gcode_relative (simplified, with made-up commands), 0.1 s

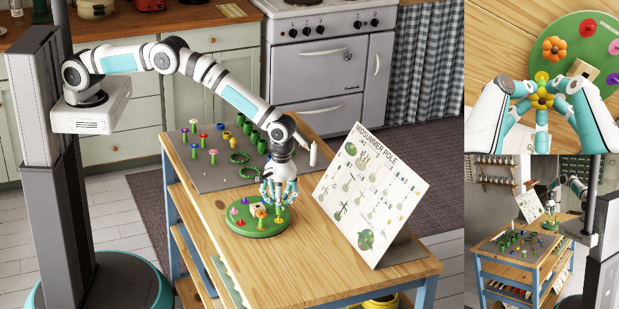R 723 -251 907, 0 0 -100, 5 100 0, 30, tips 0 -23 146, 22 -7 146, 14 18 146, -13 19 146, -21 -7 146. Base. Camera 740 -1981 2073, -8 86 -50, 100 9 -1

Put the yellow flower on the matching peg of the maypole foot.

G91 G1 X0.0 Y0.9 Z-3.5 A0.0 B0.0 C0.0 S15.0
